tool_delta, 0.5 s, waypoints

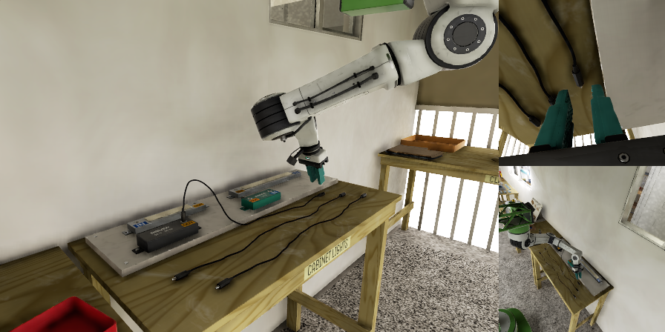R 249 344 1102, 29 92 27, -67 -1 74, 24. Base. Camera 416, 0 26 97, 100 0 0

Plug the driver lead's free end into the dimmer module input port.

R504495558501500502500 B500500500
